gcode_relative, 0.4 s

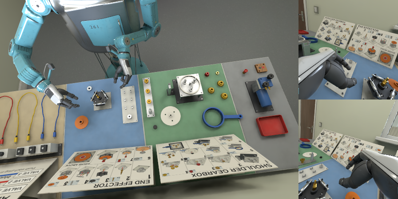R 497 -189 987, 13 56 -82, 92 25 31, 21, tips 15 21 125, 15 72 126, 7 44 75. L 408 18 921, 51 -64 -57, -78 -62 0, 18, tips 15 -24 124, 15 -71 126, 6 -44 74. Base. Camera 817 157 1734, -33 1 -94, 17 98 -5

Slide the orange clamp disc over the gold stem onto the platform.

T1 G91 G1 X7.7 Y-20.4 Z-5.6 A6.4 B3.2 C-14.7 S21.5
T2 G91 G1 X0.0 Y0.0 Z0.0 A0.0 B0.0 C0.0 S18.4
